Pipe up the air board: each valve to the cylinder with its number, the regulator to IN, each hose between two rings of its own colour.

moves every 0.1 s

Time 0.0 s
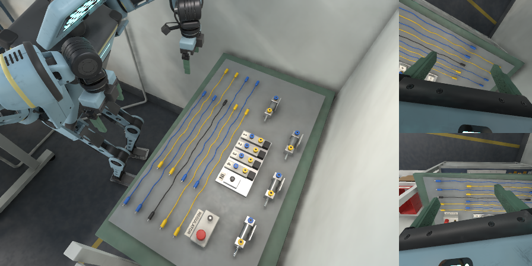C559 R426658358499600500525500597110e360605318 L485676432501600500525500597110e467635505

hold
R500497500e502501496 L500496500e504509498
R499489500e503498493 L499489500e509519495
R499484500500500499500e503493493 L500484500500500499500e509520492
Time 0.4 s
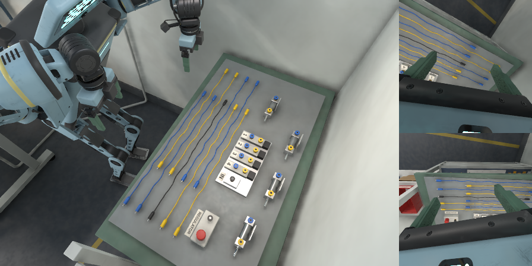C559 R426656358499600500525500597110e361605317 L485673432501600500525500597110e469639504

R500485500e503490494 L500485500e506515491
R501492500500500501500e505494496 L500492500500500501500e504515491
Re505499498 L501500500e503514494
hold
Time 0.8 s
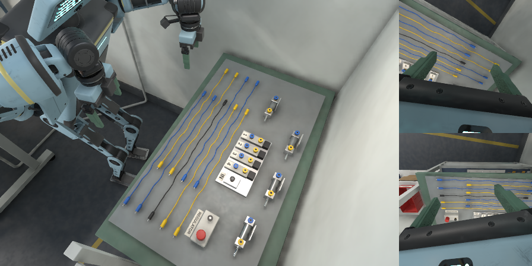C559 R426652358499600500525500597110e363602315 L485669432501600500525500597110e471645501

hold
hold
hold
hold
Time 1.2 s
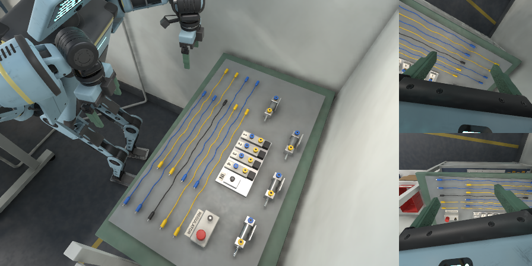C559 R426652358499600500525500597110e362602315 L485669432501600500525500597110e471645501

R501500498500501499500
R501499495501502499500
R500498492501503498500
R500498489501504497500e490503497
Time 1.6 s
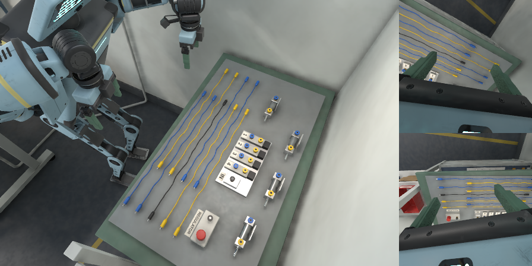C559 R427651355502600501529498596110e361603314 L485669432501600500525500597110e471645501

R500498487502505497500e488504496
R501497484502506497500e486506494
R501497481503507496500e485508493
R500497478503508495500e482511492
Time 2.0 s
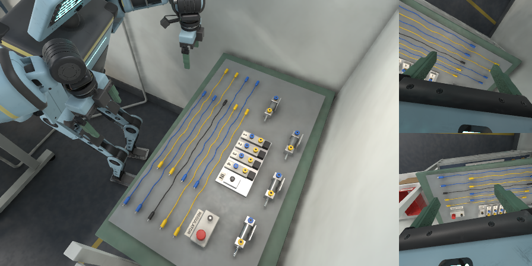C559 R427650348508600505537493592110e355606311 L485669432501600500525500597110e471645501

R499498475504509494500e480513491
R499499474505510494500e479515490
R499500473505510494500e480517490
R499502472506510494500e480521489
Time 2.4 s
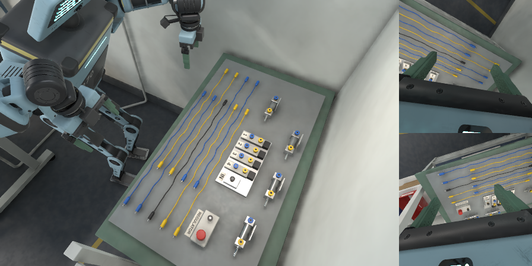C559 R427650336518598510549482585110e346613307 L485669432501600500525500597110e471645501

R499504471507510493500e480524489
R499506471507510493500e482527488
R500509472508509494500e485529488
R502512474509509494500e487531489
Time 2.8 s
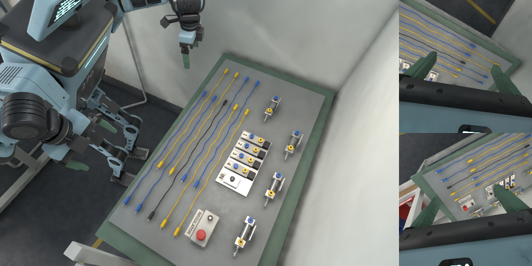C559 R426653324529594519558467574110e339624302 L485669432501600500525500597110e471645501

R504516477509508494500e490534489
R506518480509507494500e494536489
R509520483510506495500e499537489
R512522488510505496500e504537490
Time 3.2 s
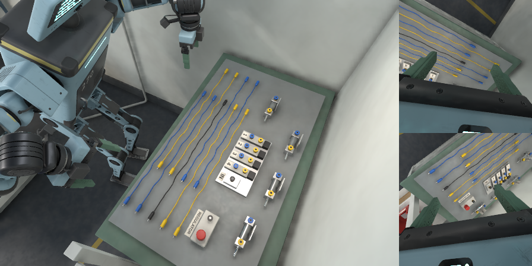C559 R429661316540587529562451561110e336640297 L485669432501600500525500597110e471645501

R516524494509503496500e509537491
R521525499509501496500e515537491 L500501500
R525523505508500496500
R528523511507499497500e525532494
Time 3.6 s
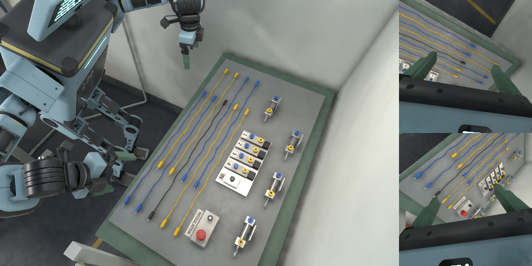C559 R439672316545580539560440553110e342656293 L485669432501600500525500597110e471645501

R531521517506497498500e531529495
R534518523505495498500e536525498
R536516529503494498500e541521500
R537514534501493498500e542514502
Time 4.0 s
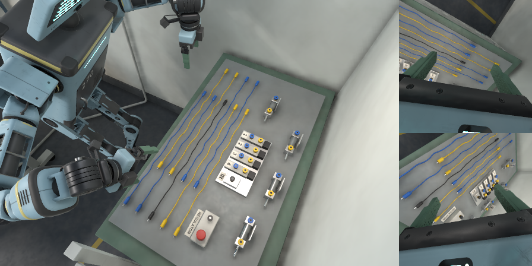C559 R454680327544576548554435554110e357667292 L485669432501600500525500597110e471645501

R535512537500492499500e541506503
R534507540498492499500e542500505
R532505542495492498500e544497508
R530504542494491498500e543493510
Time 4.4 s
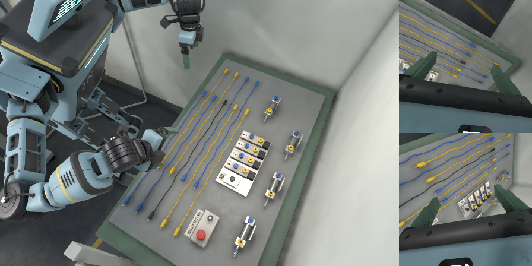C559 R468683344539578550545437563110e376668295 L485669432501600500525500597110e471645501

R527503541493491498500e542487512
R525501540491492498500e538483513
R522500539489492497500e537479515
R520499536488492497500e535476517
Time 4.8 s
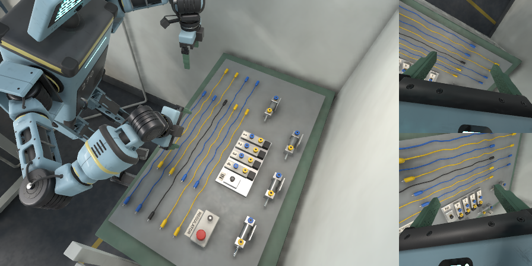C559 R479684361535583543534446577110e394661300 L485670432501600500525500597110e471645501

R517499532487493497500e531474518
R516498528487494496500e526471518
R514499523486495496500e522472518
R513498519486496496500e521473519
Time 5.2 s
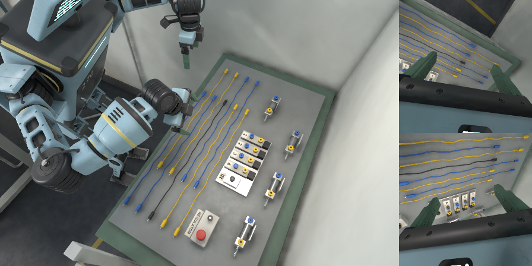C559 R485683373536589528524462589110e406649308 L485669432501600500525500597110e471645501

R512497516487496496500e516472519
R511497513487496496500e514473519
R510494509487497495500e510472518
R509497506487498496500e509475518
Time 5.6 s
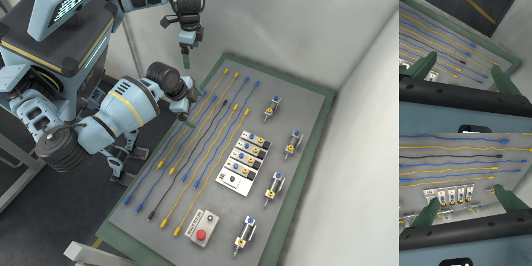C559 R490682378540590515518476595110e412637317 L485669432501600500525500597110e471645501

R509496504488498496500e507479516
R508495503490499496500e505482514
R506495501491499497500e503484512
R505495500492499497500e502484512
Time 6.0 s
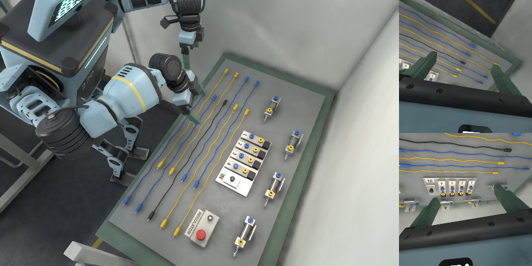C559 R493680379545589500515493599110e415629323 L485669432501600500525500597110e471645501

R505495499493499497500e501486510
R504496499495500498500e501490508
R503497499496500499500e501493506
R502499499497500499500e501496504
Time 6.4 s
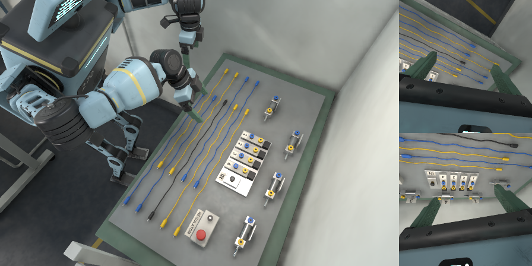C559 R495678378548588493514500599110e415624327 L485669432501600500525500597110e471645501

Re500497502
hold
hold
L509503503499501495500e499496507
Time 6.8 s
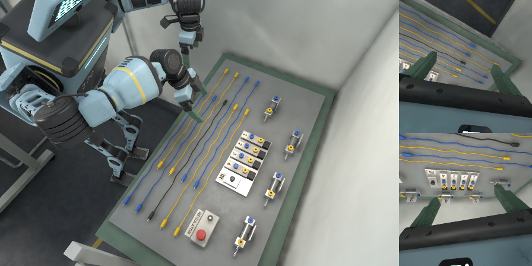C559 R495678378548587493514500599110e415624327 L485670432502600500525500597110e471645501

L519507507497501491500e498491517
L525508510496502488500e495488525
L527509510496502486500e496495524
L528509510495503485500e497502523
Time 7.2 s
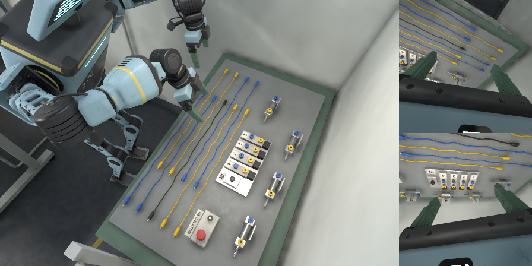C559 R495678378548587493514500599110e415623327 L495672435518598495528500596110e470642510

L529512510495503485500
L529510510495502485500
L527508510496502486500
L523507508497502488500
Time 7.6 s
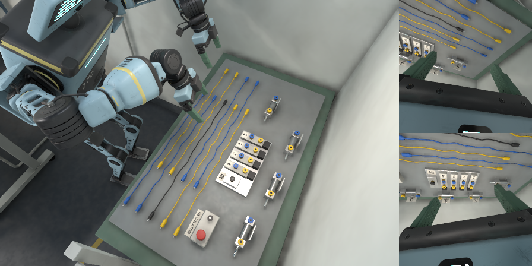C559 R495678378548587493514500599110e415624327 L507677440538592487532500595110e469646519

L518505506497501491500
R500500500 L510503503498501495500
L503501501
hold
hold
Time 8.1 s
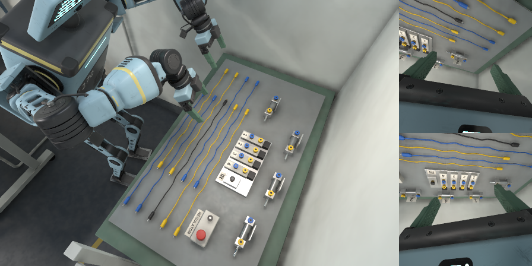C559 R495678378548587493514500599110e415624327 L512678441546587484533500594110e468648522

B501500499
B509500490
B523501473
B538501455
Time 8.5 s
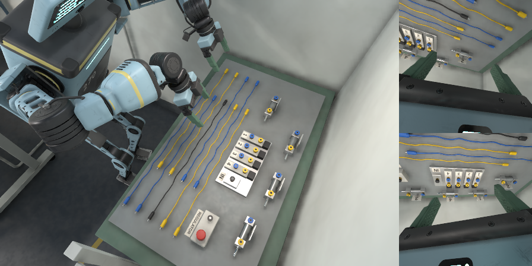C559 R497677370548587490520500598110e415624324 L517677432545587481538500592110e475648518

B548501443
B552500439
B548500444
B538500456
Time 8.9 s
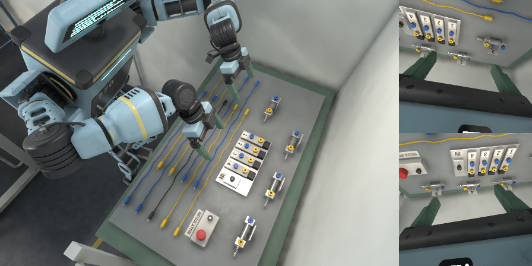C559 R504679340545588482536500593110e415624310 L535679398541588475553500585110e507648490

B522500473
hold
hold
hold
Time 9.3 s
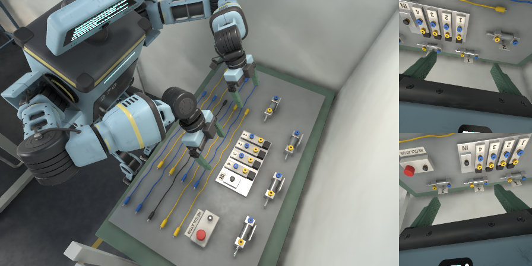C559 R504678336545587481539500592110e414624306 L536678392540587473556500583110e514648481

hold
hold
hold
hold
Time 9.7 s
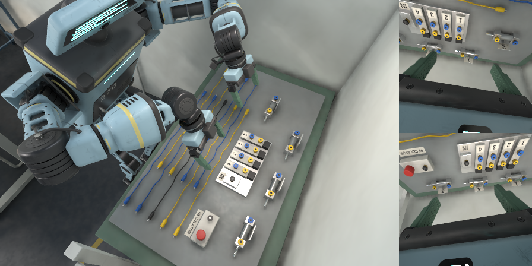C559 R504678335545587481539500592110e414624306 L536678392540588473556500583110e514648482

hold
hold
hold
R494500490499506500460 L505500510500499500460
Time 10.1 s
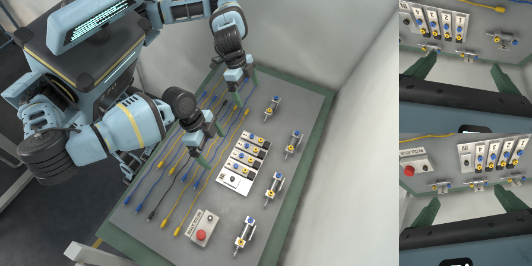C559 R504678335545587481539500592110e414624306 L536678392540588473556500583110e514648482

R487499480498512499460 L509500519500497499460
R484499476496517498460 L509500521500491498460
R484499476495521498460 L507500516501484497460
R485499477495524498460 L506499513502479495460
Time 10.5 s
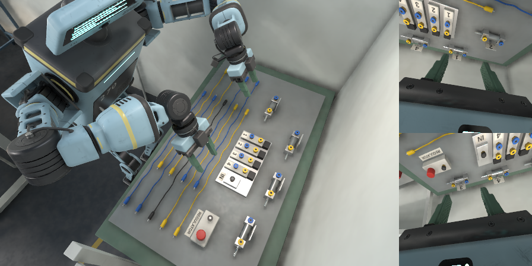C559 R497678325539585464564504577053e410622305 L540678401547586481540498591058e514648486

R486499478495526498463 L505499511502476494460
R486499479495526498500e505491509 L504499510502474494472
R485499479495524499500 L503500510502475495500
R486499481495521499500 L502499508501478495500e499489485
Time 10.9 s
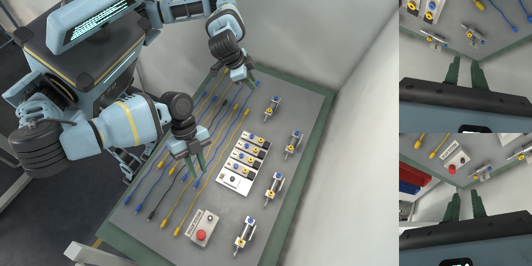C559 R491678316524581446587507548023e412618308 L542678405557582503504493600023e514646480

R488500485496518499500 L502499507501482496500e498487488
R493500491498510499500 L501499504501490497500e498491493
R498500497499503500500 Le499496497
R500501500
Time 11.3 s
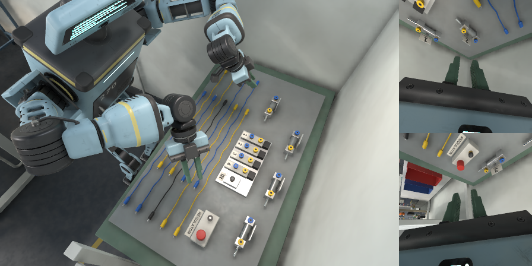C559 R488678312517579441593508536023e413618309 L542678406559580511491493599023e513642477

hold
hold
hold
B502501500
B509502500
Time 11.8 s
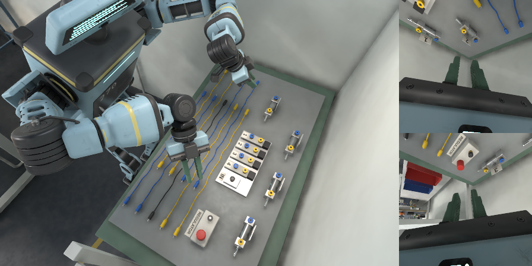C559 R488678312517579441593507537023e413618309 L542677406559580511491493599023e514642477

B514503500
B511502500
hold
hold
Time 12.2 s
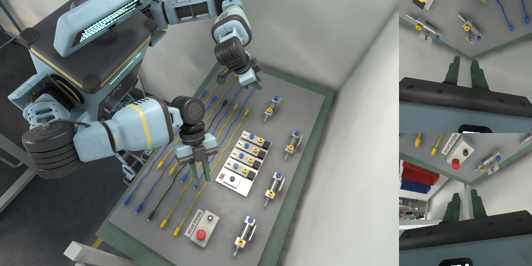C559 R494678311517579441593508537023e417618308 L548678405559580511491493599023e518642475

hold
hold
hold
hold
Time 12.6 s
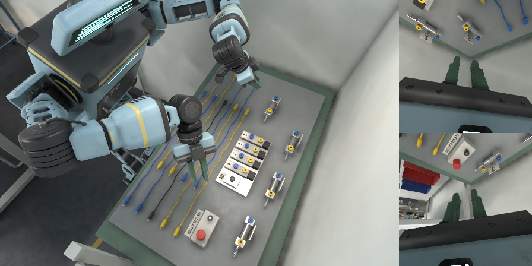C559 R493678311517579441593508537023e417618308 L546678405559580511491493599023e517642476

hold
R495506495499506499500 L500506501500493498500e499496494
R491514488497513499500 L502514501501486497500e498493486
R488521483496518499500 L504520501501481496500e497491480
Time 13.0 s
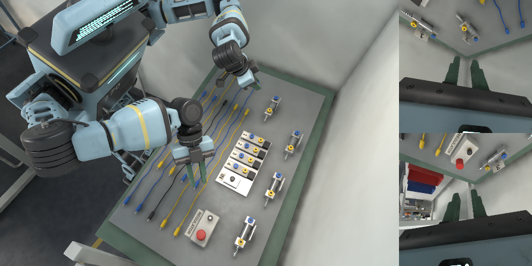C559 R490681309512577438596508528023e418619308 L547681406560578517481493598023e517640473

R485522481496521498500 L504522502501477495500e496492474
R484523481495523498500 L503523503501476494500e495493471
R484524482495523498500 L501524503502476495500e493493469
R486523484495522498500 L500522503501475495500e492494468
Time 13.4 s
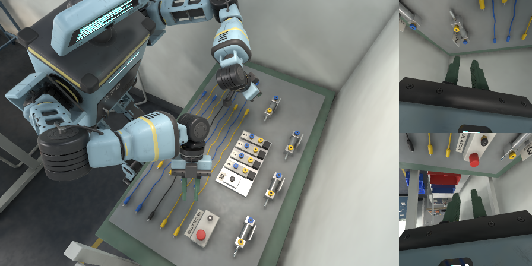C559 R484691301492573432600506494023e422624308 L548691407555573539448494585023e515637461

R486523485496522498500 L499522503501475494500e492499469
R486524485496522498500 L499524504501477495500e493504471
R486530485496520499500 L497530504501479496500
R487537485497515499500 L494537505501484496500
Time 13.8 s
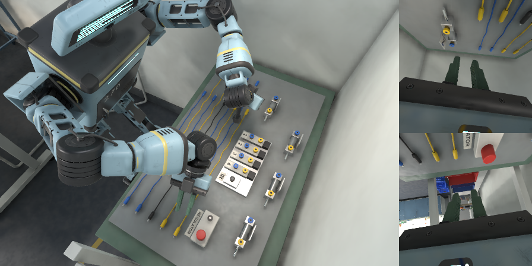C559 R478702294472569433593502463023e427632308 L547702408544569558421498562023e512640448

R488543485498511499500 L490544507501488497500
R490538488498507500500 L490538507500492498500
R494528493499505500500 L491528505500495499500
R497515497 L495515504500497500500
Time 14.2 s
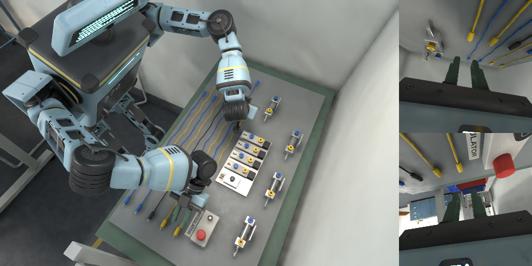C559 R473718289463567435587500451023e429642306 L544718411538567564414500550023e513650445

L498505501
R500500500
hold
R500502500 L500501501
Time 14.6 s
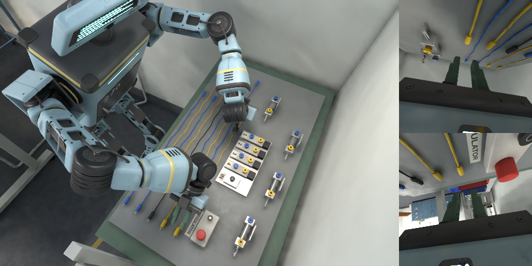C559 R473719289463567436587500450023e429643306 L543719411537567565413500549023e513651445

R499508500 L502507502
R498516498 L503515504
R497522497 L503521505
R497524497499500499500 L503523505
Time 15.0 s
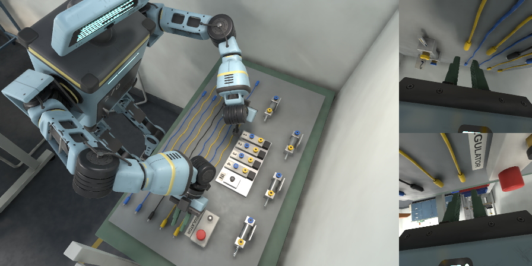C559 R472725288463567436587500450023e430647306 L544724413537567565413500550023e513654445

R497523498 L503521504
R498520498500500500500 L502518503500501500500
R499514498e500514498 L502513502
R499510498e498512497 L501510502
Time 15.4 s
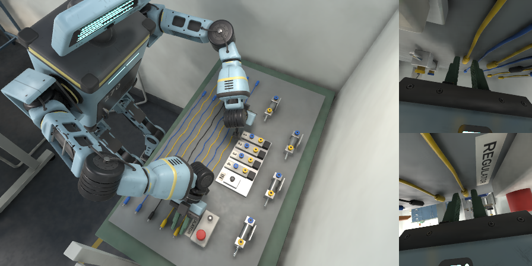C559 R471733287463567435587500450023e431653306 L545732414537567564413500550023e513659445

Re499507498
hold
hold
hold
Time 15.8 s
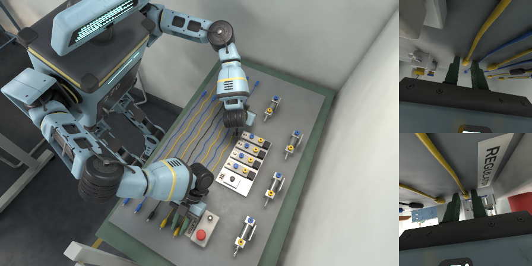C559 R471734287463567435587500450023e430654305 L545733414538567564414500550023e513659445

R500501499 L500501500
R499500498500499500500 L500500500
R498500497
R499501498 L500501501
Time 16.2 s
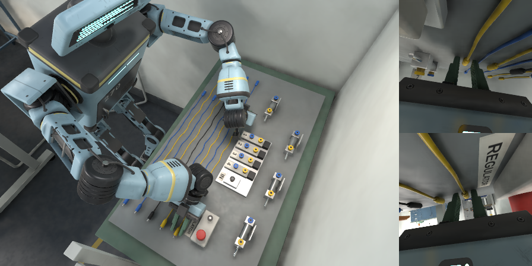C559 R470734286463566435587500451023e430654305 L545733414537567564414500550023e513659445

hold
R500501500
R500501500500500500477 L500501500500500500477
hold
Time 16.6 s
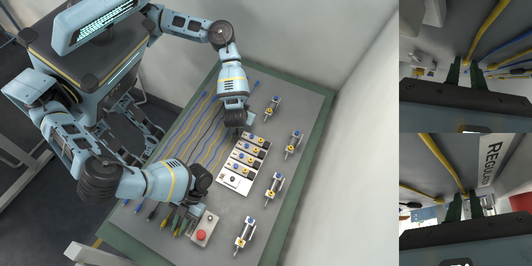C559 R470734286463566435587500451017e430654305 L545733414537567564414500550020e513659445

hold
hold
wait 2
R503489501502501496500 L499490497497499501500
R506475503504503493500 L498476494493497502500
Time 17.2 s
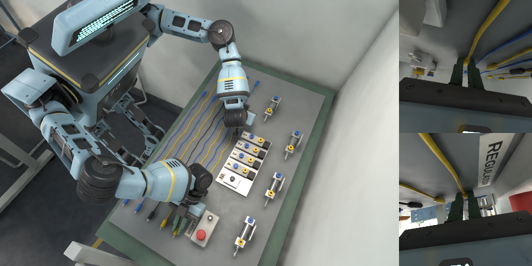C559 R471733287464568436587499451011e429653304 L545732414537568563413500550011e513658446

R510459506506506490500 L497460490489496502500
R513451509508507488500 L496453487487496503500
R521447512509508486500 L495450481485495504500
R527450514509509485500 L494452475483495504500
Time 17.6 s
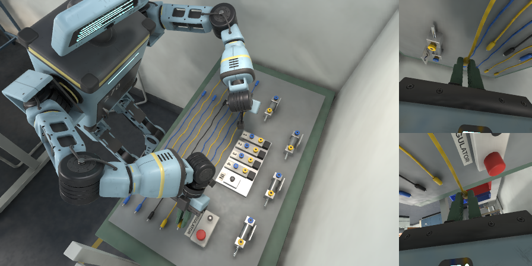C559 R477713290472580447580489441011e423642301 L543712408530581551410506544011e515646453

R530462516510510484500 L493463473481494504500
R530474516511510482500 L493475473480493504500
R529484515511511481500 L494485474479493505500
R528490514512511480500 L495490475478493505500e502496514
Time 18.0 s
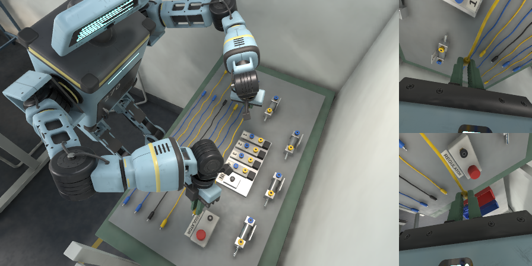C559 R490700297487592464566480427011e422638302 L540700397521594527406511532011e515641457

R529494514512511480500 L494494475478493505500e504501515
R530495514512511480500 L493495473478494505500e504504514
R532498516511511480500e498505497 L493498471478494505500e504509512
R534499516511511480500e500504499 L493498470478493505500
